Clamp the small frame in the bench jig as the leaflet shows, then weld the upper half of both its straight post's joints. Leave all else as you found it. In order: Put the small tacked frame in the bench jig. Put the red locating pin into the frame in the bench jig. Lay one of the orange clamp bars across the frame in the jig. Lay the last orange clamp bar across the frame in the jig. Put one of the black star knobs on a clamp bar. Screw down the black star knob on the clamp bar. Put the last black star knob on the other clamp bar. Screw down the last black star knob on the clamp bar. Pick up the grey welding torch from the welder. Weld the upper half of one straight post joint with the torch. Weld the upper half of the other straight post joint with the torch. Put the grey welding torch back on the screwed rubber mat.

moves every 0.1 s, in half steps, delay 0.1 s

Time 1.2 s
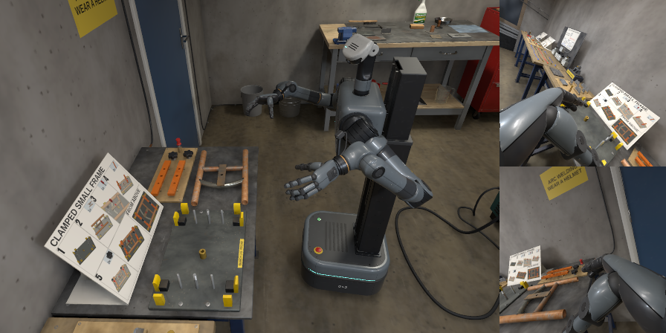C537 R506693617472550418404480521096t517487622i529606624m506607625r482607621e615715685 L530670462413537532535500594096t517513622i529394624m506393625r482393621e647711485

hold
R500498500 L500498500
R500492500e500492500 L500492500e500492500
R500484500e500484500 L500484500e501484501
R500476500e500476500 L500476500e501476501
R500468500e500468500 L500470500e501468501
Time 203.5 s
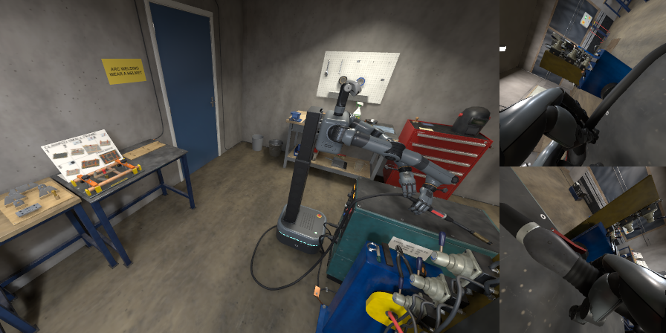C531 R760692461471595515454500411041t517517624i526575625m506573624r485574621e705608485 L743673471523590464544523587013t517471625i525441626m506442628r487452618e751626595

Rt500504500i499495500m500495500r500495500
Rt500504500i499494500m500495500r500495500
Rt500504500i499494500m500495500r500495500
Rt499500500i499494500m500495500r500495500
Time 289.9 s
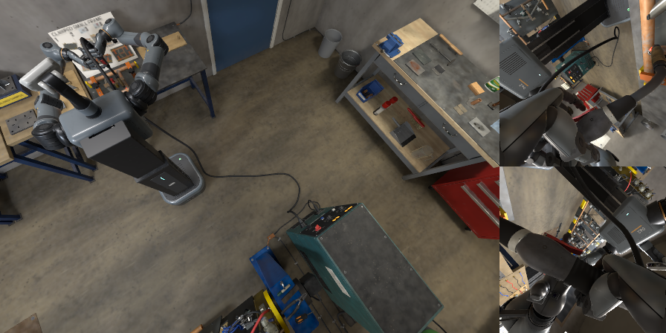C573 R279722485406497466533520408000t516537620i523545622m506544620r487548621e389701478 L287740492582510556448471581050t516499624i528409625m506456571r487459563e250728401

Lr500501503
R500494498 Lm500500502
L500496498
R498488500 L500490500
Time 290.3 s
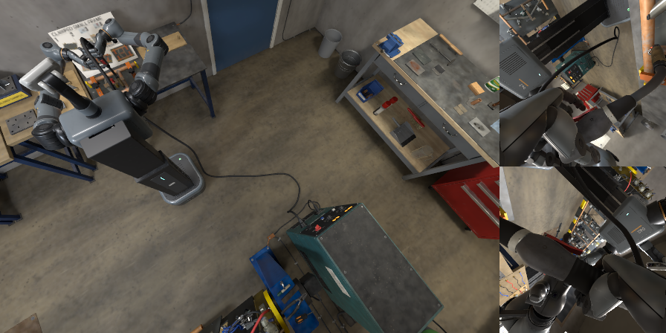C573 R279721485406497466533520408000t516537620i523545622m506544620r487548621e389701478 L287739492582510556448471581050t517499623i528409625m506456575r487460566e250728401

R496482504e496488498 L498484504
R495472507e492484499 L495476507
R493468511e490488499 L491470509
R491466511e488488499 L493468511
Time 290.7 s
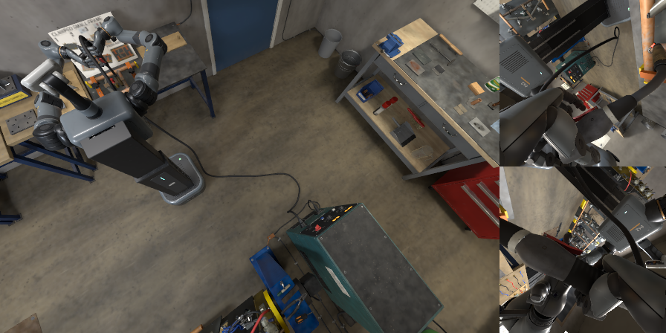C573 R278718486406497466532520408000t516537620i523545622m506544620r487548621e387700478 L286736494582510556448471581050t517499623i528409625m506456575r487460566e251725403

R493472509e490490499 L495476509
R494478505e492490499 L496482504
R498486500498500496500e492496501 L498488502
R500490500e496498500
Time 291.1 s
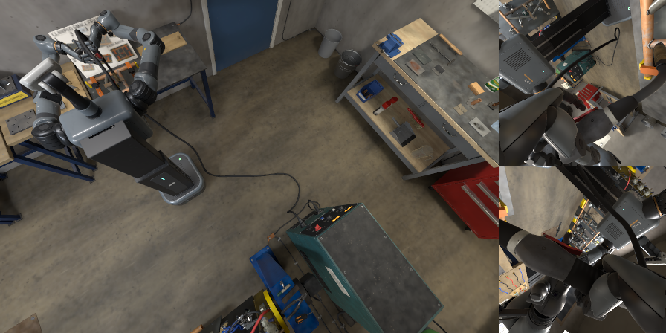C573 R276713488406497466533520408000t516537620i523545622m506544620r487548621e385699478 L284731496582510556448471581050t517499623i528409625m506456575r487460566e254721406

R500494498e498498500
Re498498500 L500498498
L500498498
hold
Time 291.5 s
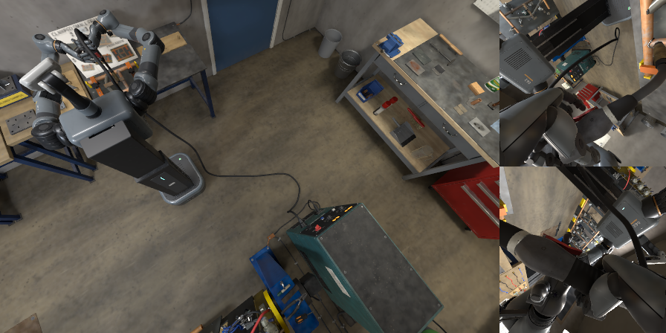C573 R276713489406497466532520407000t516537620i523545622m506544620r487548621e385699478 L284731496582510556448471581050t517499623i528409625m506456575r487460566e254720406

hold
hold
hold
hold
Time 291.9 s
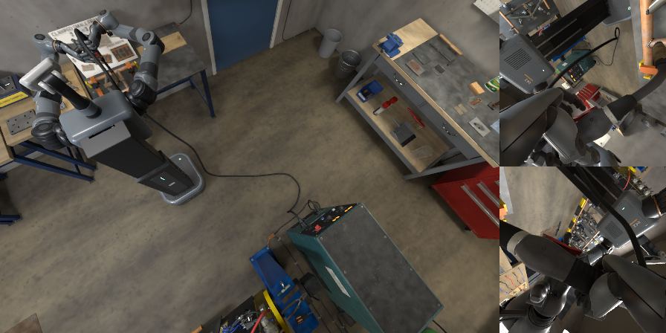C573 R276713489406496466532520407000t516537620i523545622m506544620r487548621e385699478 L284731496582510556448471581050t517499623i528409625m506456575r487460566e254720406

hold
Lt500498500i500499499
R502498496499500494500 L502502496t500497500i500503499
R501502494 L501508492500500502500i500501500
R503510492499502494500 L503514490500500500500t500493501i499506501m500500499r500500499
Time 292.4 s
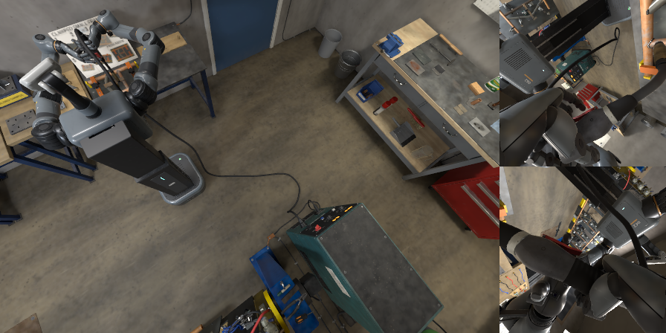C573 R276713488406497466532520407000t516537620i523545622m506544620r487548621e385699478 L284732496582510556448471581047t517497623i527410625m506456575r487460566e253721405

R505516487499502492500 L505518487t500499500i500502500m500500499r500500501
R504518485 L507520487502502496500m500501500r500500501
R505516487499500492500e504498500 L507520487m500500501
R503512490e502496500 L505514489500500500500t500501500
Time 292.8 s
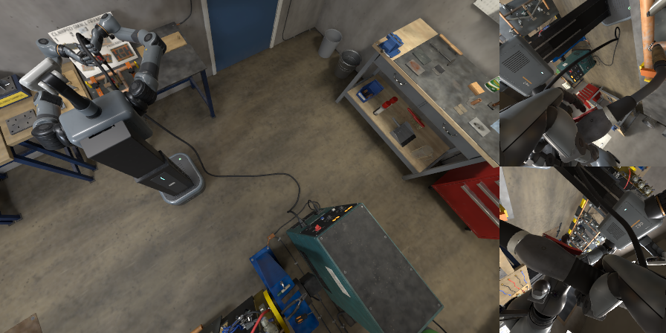C573 R277718486406500467532519407000t516537620i523545622m506544620r487548621e388699478 L286736494583508556448472581044t517495623i527412625m506457575r487460567e252726403

R501506494e502498500 L499510492
R502502496497502494500e500496500 L499504494500500502500
Re500496500
R502494498500500496500
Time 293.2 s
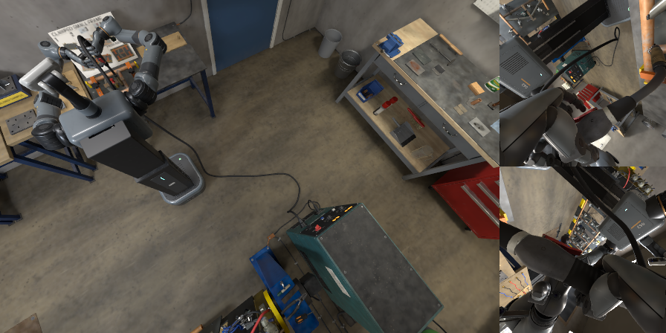C573 R277720486405501468532518407000t516537620i523545622m506544620r487548621e388700478 L285738493582509556448471581045t517495623i527412625m506456575r487460567e251727402

hold
hold
Lt500496500i499506500
hold
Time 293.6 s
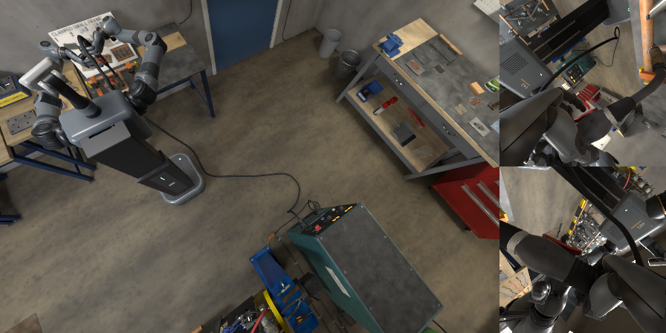C573 R277720486405501468532519407000t516537620i523545622m506544620r487548621e388700478 L285738493582509556449471581043t517495623i527414625m506456575r487460567e251726402

Lt500496500i499506500
Lt500497500i499505500
Lt500497500i499505500
Lt500497500i499505500
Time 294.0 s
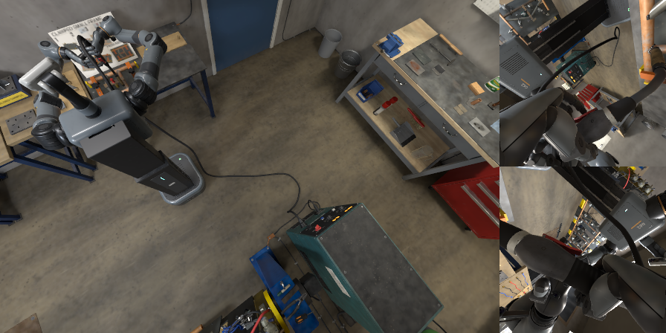C573 R277720486405501468532519407000t516537620i523545622m506544620r487548621e388699478 L285738493582509556449471581035t517490623i526421625m506456575r487460567e251726402

Lt500496500i500505500
Li500499500
Lt500501500i500501500
Lt500497500i499505500m500500498r500500499
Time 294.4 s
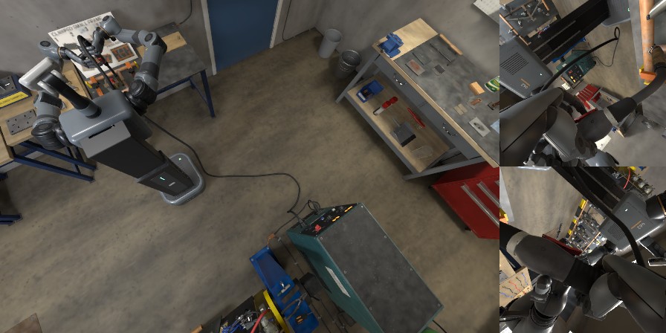C573 R277720486405501468532519407000t516537620i523545622m506544620r487548621e388699478 L285738493582509556449471581032t517488623i526422625m506456575r487460567e251726402

Lt500496500m500500497r500500497
Lt500495500i499506499m500500497
Lt500495500m500500497r500500497
Lm500500497r500500497
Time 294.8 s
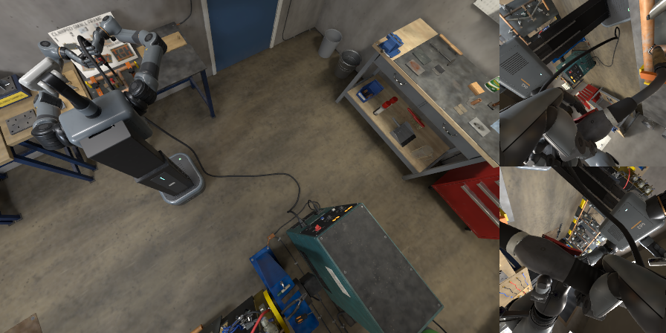C573 R277720486405501468532519407000t516537620i523545622m506544620r487548621e388699478 L285738493582510556449471581031t517487624i526424625m506456572r487460564e251726402

Lm500500497
Lm500500497r500499498
hold
hold
hold
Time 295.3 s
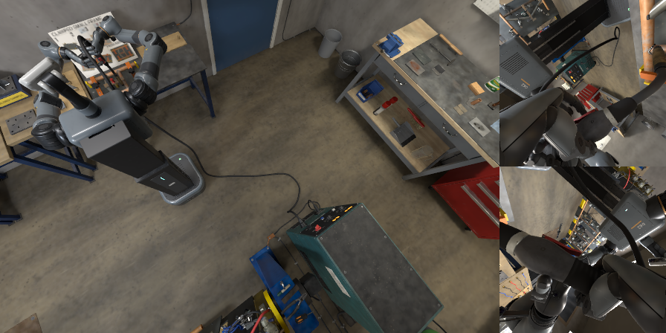C573 R277720486405501468532519407000t516537620i523545622m506544620r487548621e388699478 L285738493582509556448471581031t517487624i526424625m506456568r487459561e251727402

R502496496 L502500496
R503498494 L504502496
R505500493 L506504495
R507502493 L507506493
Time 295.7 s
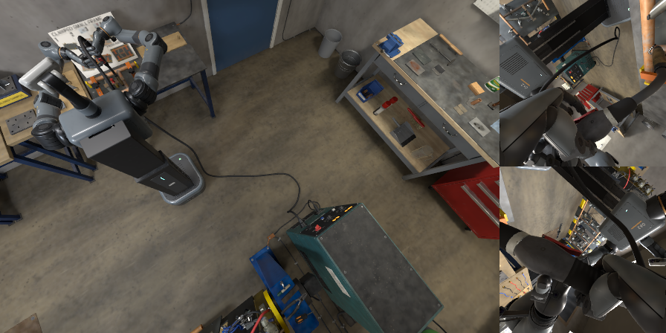C573 R278720485405501468532519407000t516537620i523545622m506544620r487548621e389700478 L286738492582509556448471581031t516487624i526424625m506456568r487459561e250727401

R509504493 L509506493
R509502491 L509506493
R507500493 L507504493500500500500
R504500496 L506502495
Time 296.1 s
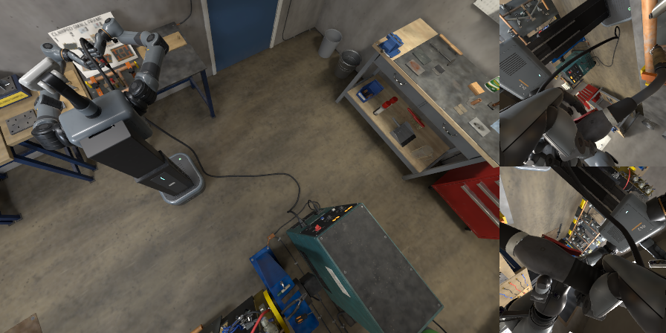C573 R279722484405501468532519407000t516537620i523545622m506544620r487548621e391700478 L288740491582509556448471581031t516487624i526424625m506456568r487459561e249729399

R502498496
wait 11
R502496498
L504498500
hold
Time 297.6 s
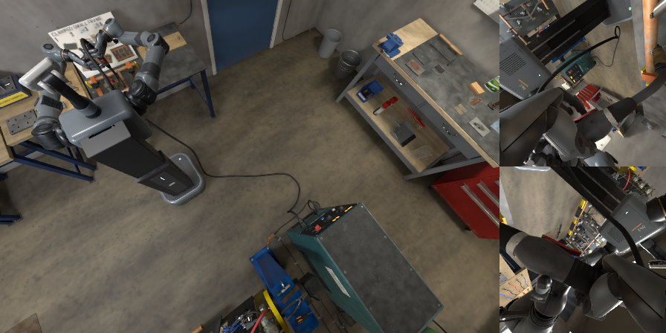C573 R280722484405501468532519407000t516537620i523545622m506544620r487548621e391700478 L288740491582509556448471581030t516487624i526424625m506456568r487459561e249730399

hold
Lt502495500r500500499
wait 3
Lt501492499i499508499m500500499
Lt501490499i499510499m500500498r500499498
Lt501489499i499511499m500500497
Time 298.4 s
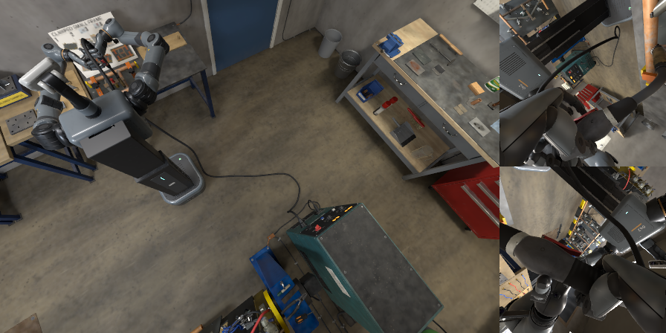C573 R280722484405501468532519407000t516537620i523545622m506544620r487548621e391700478 L288740491582509556448471581029t517486624i526425625m506456567r487459560e249730399

Lr500499498
Lt501489499m500499498r500499498
Lt501492499i500507499
Lt500497500i500502500m500500501r500500501
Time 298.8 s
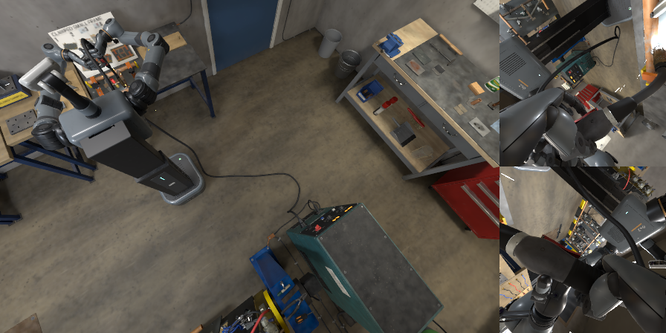C573 R280722484405501468532519407000t516537620i523545622m506544620r487548621e391700478 L288740491582510556448471581029t517486624i526427625m506455564r486457557e249730399

Lt500501500i500499500
Lt500501500i500499500
Lt500501500i500499500
Lt500502500i500499500
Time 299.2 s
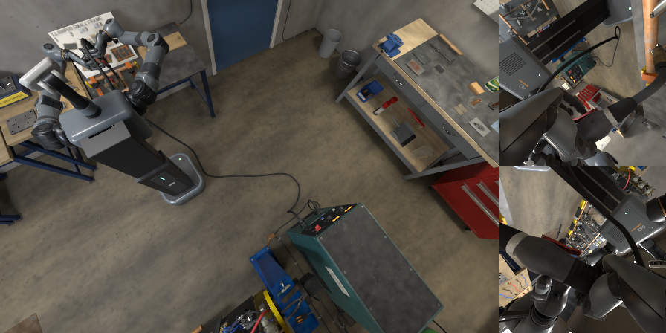C573 R280722484405501468532519407000t516537620i523545622m506544620r487548621e391700478 L288740491582510556448471581032t516488624i526423625m506456565r486457558e249730399

Lt500505500i500494500m500500501r500501501
Lt500511500i501487499m500501505r500502504
Lt500511500i501486499m500500506r500502506
Lt501506500i501491500m500500506r500501505
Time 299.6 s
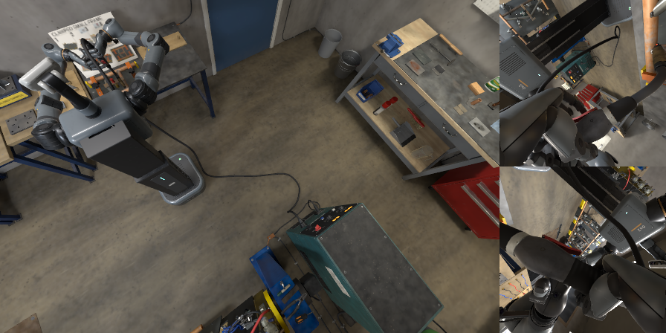C573 R280722484405501468532519407000t516537620i523545622m506544620r487548621e391700478 L288740491582509556448471581044t516496624i527414625m506457569r487459561e249730400

Li500497500m500500504r500500504
Lt500499500m500500503
hold
hold
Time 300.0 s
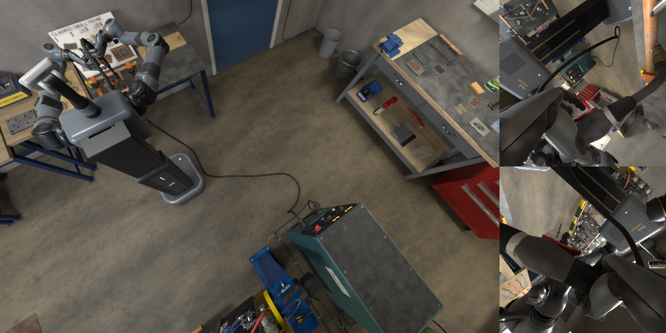C573 R280722484405501468532519407000t516537620i523545622m506544620r487548621e391700478 L288740491582509556448471581051t517499624i528408625m506456574r487459566e249730399

R500492500 L500496498
R498486502 L498490500
R496480502 L496482504
R494474505 L495478507
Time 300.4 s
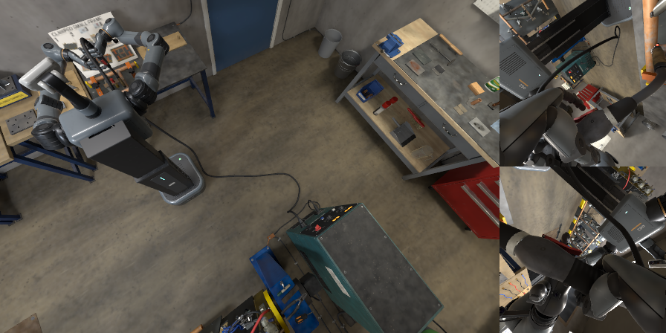C573 R279721485405501468532519407000t516537620i523545622m506544620r487548621e391700478 L288739492582509556448471581050t517499624i528408625m506456574r487459566e250728400

R495470509 L493474509
R493468511 L493472511
R493470509e486486500 L493474509
R493472507e486486500 L495476507
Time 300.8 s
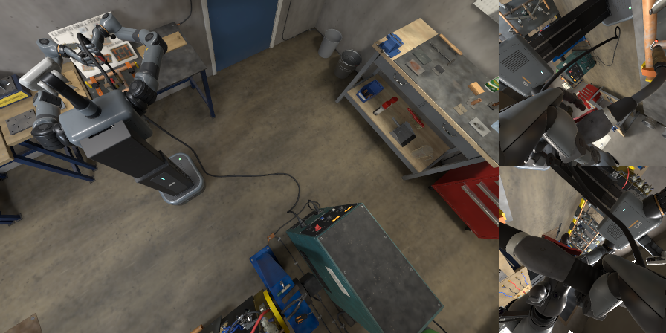C573 R278715487405501468532519407000t516537620i523545622m506544620r487548621e388698478 L286733494582510556448471581050t517499624i528408625m506456574r487459566e252724404

R494478505e492490499 L496480504
R496484502e496494498 L498486502
R500492500e494496501
Re498498500
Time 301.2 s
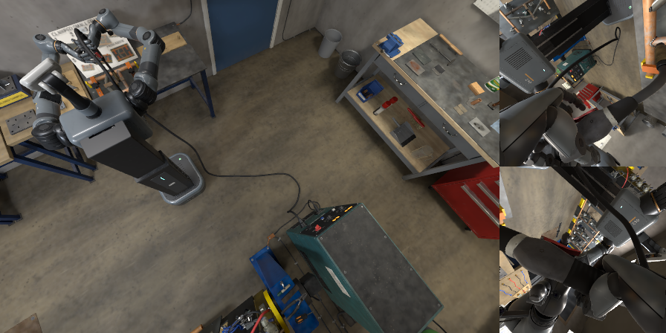C573 R277712488405501468532519407000t516537620i523545622m506544620r487548621e387697478 L285730496582510556448471581050t517499624i528408625m506456574r487459566e253721405

hold
hold
L500498498
hold
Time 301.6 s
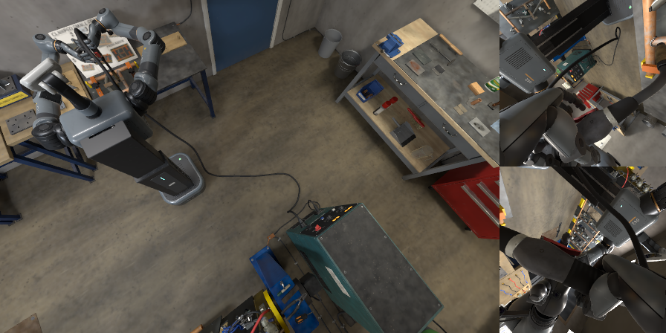C573 R277712488405501468532519407000t516537620i523545622m506544620r487548621e387697478 L285730496582510556448471581050t517499624i528408625m506456574r487459566e253721405

L497498494t500505500i500495500
L488498487t500507500i501493500
R500494496 L473496479t500504500i500496500
R500492496 L456492467t500506499i500494500
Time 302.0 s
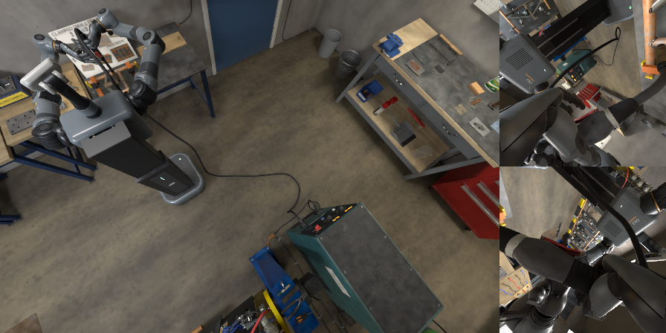C573 R277712489405501468532519407000t516537620i523545622m506544620r487548621e387697478 L283730494582510556448471581059t516505624i528403625m506456574r487459566e251722403

R500482496 L444492454502500502500t501508498i501492499
R500470498 L439494443506502503500
R502458496 L440496432513504507500t500504499
R505448493502500498500e507474495 L441500422519506510500
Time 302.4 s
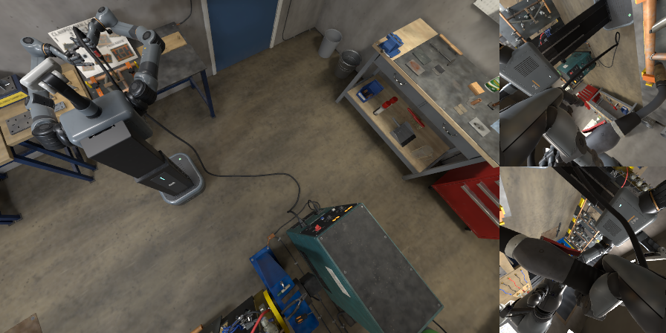C573 R277708489405501468532519407000t516537620i523545622m506544620r487548621e387695478 L271729484582509556449468580070t517512622i529395624m506456574r487459566e239725393

R511450487506500501500e515472494 L444502416523506511500
R518460480513500505500e527476493 L446504414528506513500
R527476473517498508500e539484491 L448506411530508515500
R535490468523498511500e551486488 L448504411528508515500
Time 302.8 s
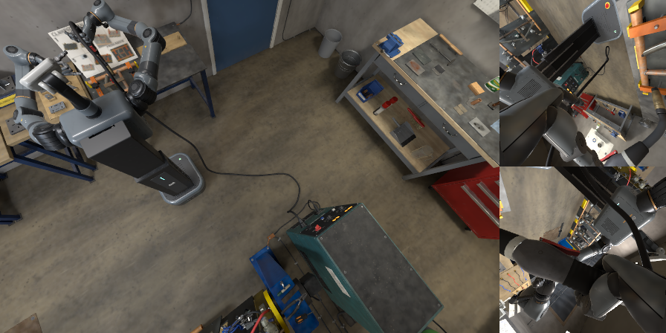C573 R280700486405498468531527409000t516538620i523545622m506544620r487548621e393691476 L258730466583507555456448573071t517513622i529395624m506456574r487459566e228729374

R538504465525500511500e557488485 L448504413528508515500
R538510465526500513500e556492483 L448504413528508515500
R537516468528498513500e552494482 L446504412528508515500e478488410
R533520470528498513500e548494480 L444506412528506515500e482482410
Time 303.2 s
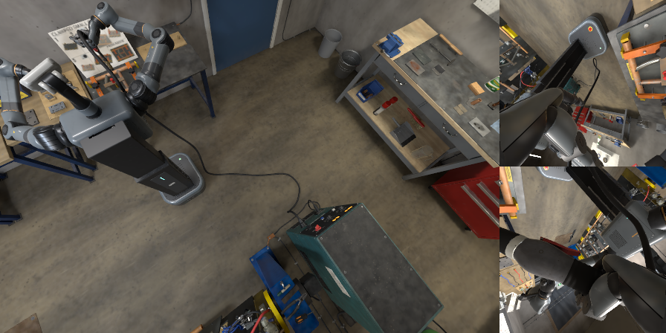C573 R288702479406493467526548416000t516537620i523545622m506544620r487548621e406690473 L246731447586505552467429562071t517513622i529395624m506456574r487459566e222729354

R531528472528498513500e546498481 L446506414528506515500
R531534474528498513500e546498479 L446504414528508515500
R532538478528498513500 L448504417526508515500e499476422
R530544480528498513500 L453504423524506515500e501464423
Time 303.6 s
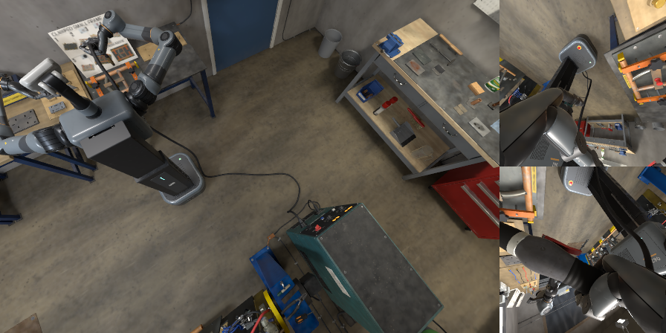C573 R294709473407489465519568429000t516537620i523545622m506544620r487548621e416690468 L233733429587504549478414546071t517513622i529395624m506456574r487459566e220725335

R524546485528498513500 L463502438519504512500e503470441
R523548487528498513500 L475502459513504507500e504484465
R517542492523500511500 L487502477506502503500
R512532497517500508500
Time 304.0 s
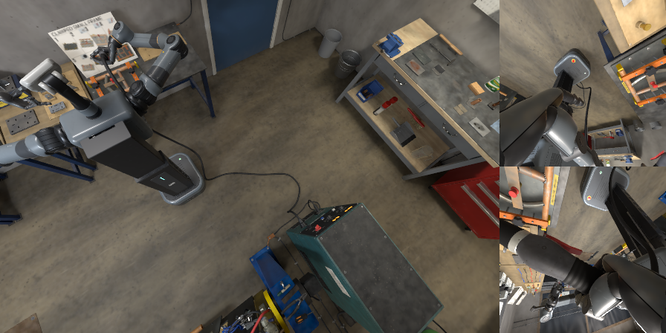C573 R300720470409485462510582444000t517537620i523546622m506544620r487548621e422691464 L226733417588504547485408535071t517513622i529395624m506456574r487459566e221720325

R508518497510498503500 L500500498
R504506496506498499500
hold
hold
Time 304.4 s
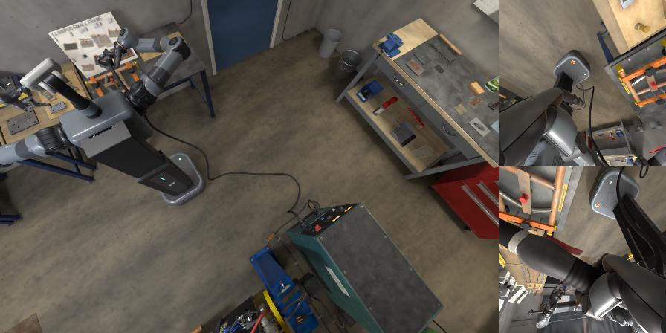C573 R301724470410484460507585449000t517537620i523546622m506544620r487548621e423692464 L226734417588504546486407535071t517513622i529395624m506456574r487459566e221720325

hold
R500496500504500500500
hold
R502496498504500500500t505523491
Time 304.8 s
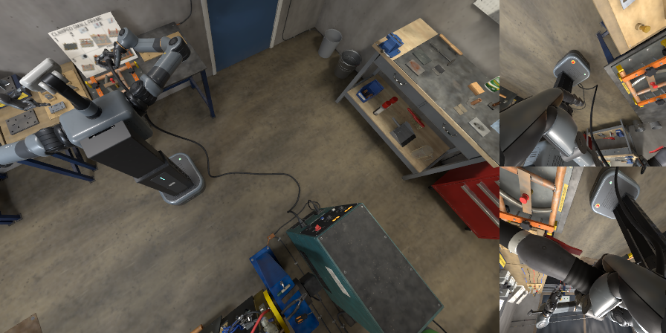C573 R301724470410484460507586449000t517537620i523546622m506544620r487548621e423692464 L226734417588504547486407535071t517513622i529395624m506456574r487459566e221720325

hold
hold
hold
hold
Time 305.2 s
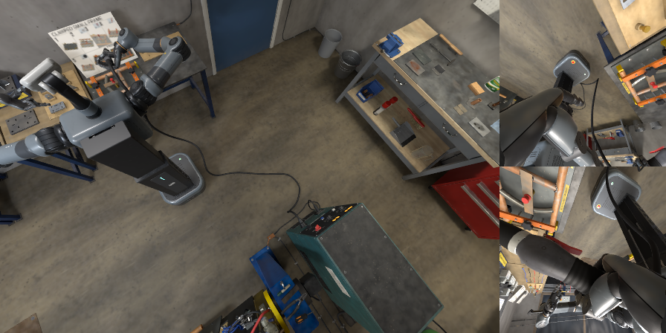C573 R301724470410484460507586450000t516537620i523545622m506544620r487548621e423692464 L226734417588504547486407535071t517513622i529395624m506456574r487459566e221720325

hold
hold
hold
hold
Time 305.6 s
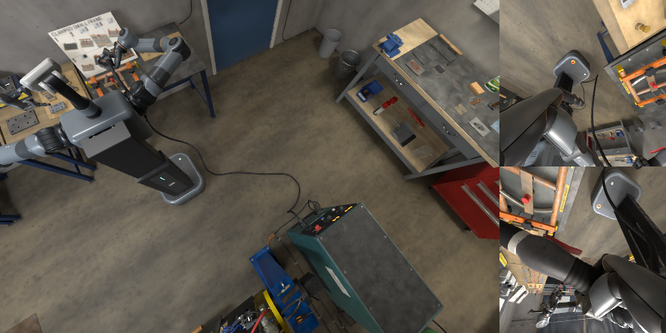C573 R301724470410484460507586450000t516537620i523545622m506544620r487548621e423692464 L226734417588504547486407535071t517513622i529395624m506456574r487459566e221720325

hold
hold
hold
hold
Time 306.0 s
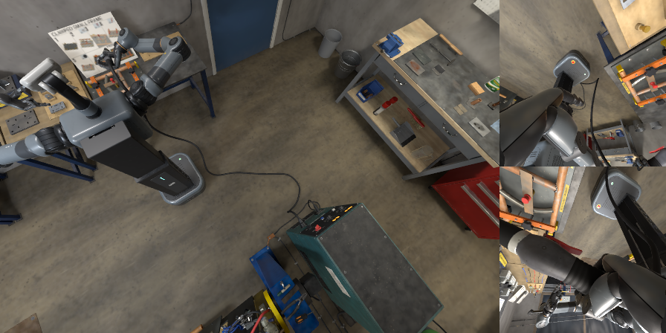C573 R301724470410484460507586450000t516537620i523545622m506544620r487548621e423692464 L226734417588504547486407535071t517513622i529395624m506456574r487459566e221720325

hold
hold
hold
hold
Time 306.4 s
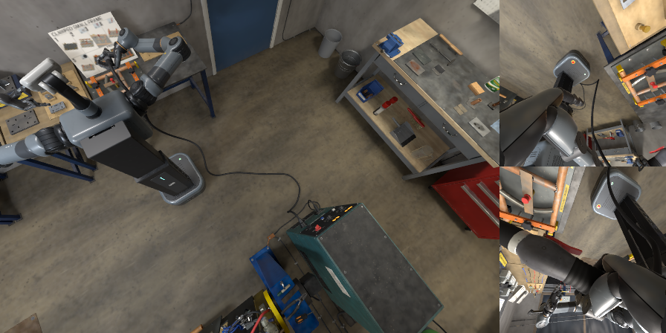C573 R301724470410484460507586450000t516537620i523545622m506544620r487548621e423692464 L226734417588504547486407535071t517513622i529395624m506456574r487459566e221720325

hold
hold
hold
hold
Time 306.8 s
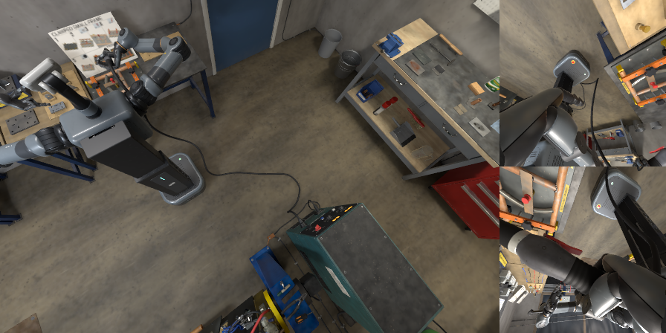C573 R301724470410484460507586450000t516537620i523545622m506544620r487548621e423692464 L226734417588504547486407535071t517513622i529395624m506456574r487459566e221720325

hold
hold
hold
hold
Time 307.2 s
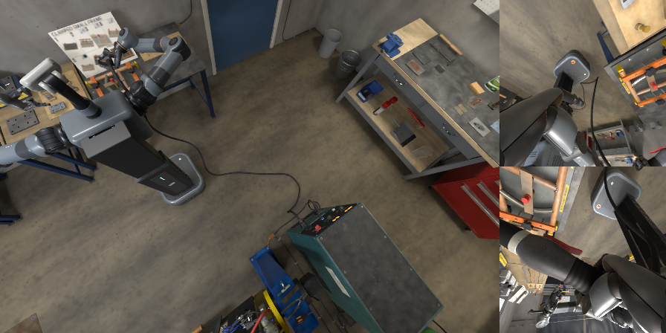C573 R301724470410484460507586450000t516537620i523545622m506544620r487548621e423692464 L226734417588504547486407535071t517513622i529395624m506456574r487459566e221720325

hold
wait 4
Rt504523491
hold
hold
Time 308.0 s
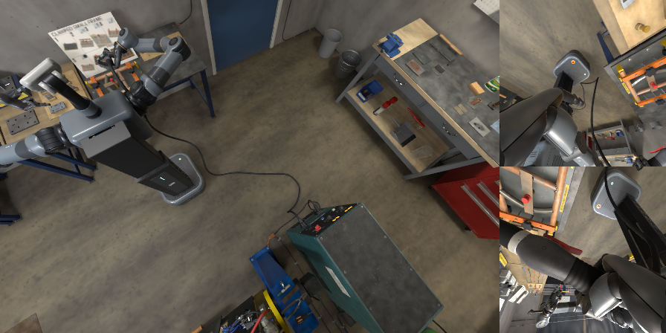C573 R301724470410484460507586450000t516537620i523545622m506544620r487548621e423692464 L226734417588504547486407535071t517513622i529395624m506456574r487459566e221720325

hold
hold
hold
hold
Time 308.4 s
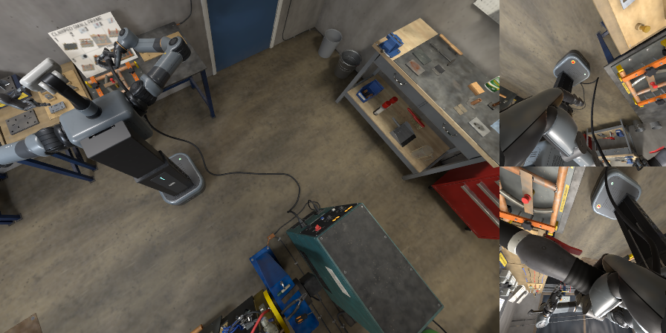C573 R301724470410484460507586450000t516537620i523545622m506544620r487548621e423692464 L226734417588504547486407535071t517513622i529395624m506456574r487459566e221720325

hold
hold
hold
hold
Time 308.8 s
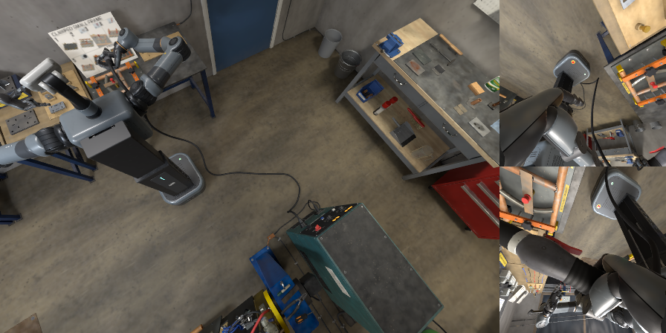C573 R301724470410484460507586450000t516537620i523545622m506544620r487548621e423692464 L226734417588504547486407535071t517513622i529395624m506456574r487459566e221720325

hold
hold
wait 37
B495500500
B484500500
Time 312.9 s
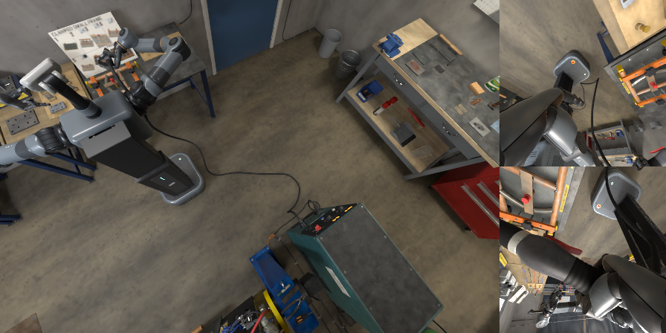C573 R301724470410484460507586450000t516537620i523545622m506544620r487548621e423692463 L226734417588504547486407535071t517513622i529395624m506456574r487459566e222720324

B470500500
R507490487 B457500500
B447500499
B442500499
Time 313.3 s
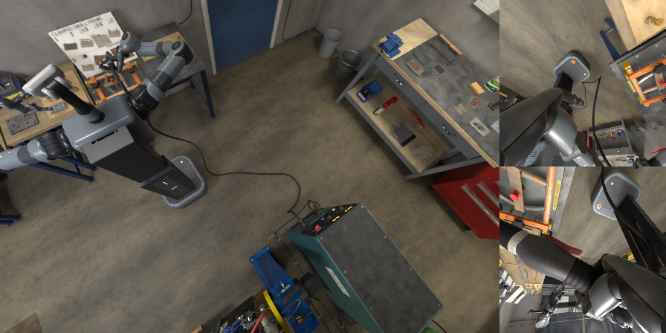C573 R308724458410484460507586449000t516537620i523545622m506544620r487548621e433692449 L233734405588504547486408535071t517513622i529395624m506456574r487459566e232720310

B441500499
B444500500
B450500500
B460500500
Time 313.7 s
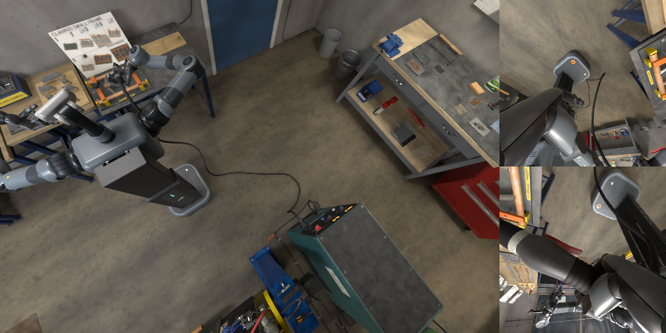C573 R323723436410484460507586450000t516537620i523545622m506544620r487548621e447692428 L248733383588504547486407535071t517513622i529395624m506456574r487459566e245720289

B473500500
B487500500
B497500497
B501500490
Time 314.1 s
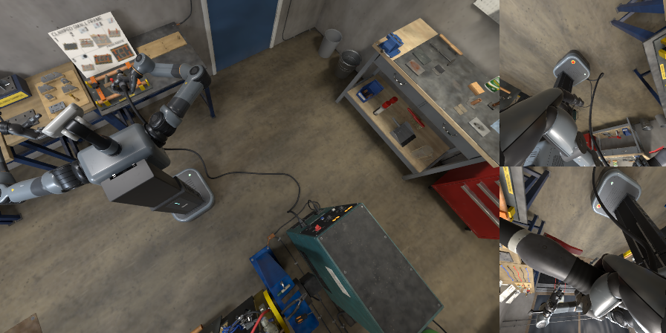C573 R330723427410484460506586450000t516537620i523545622m506544620r487548621e451692422 L254733374588504547486407535071t517513622i529395624m506456574r487459566e249720284

B501500480
L504496498 B501500471
R509492493504500500500 B500500462
B500500454
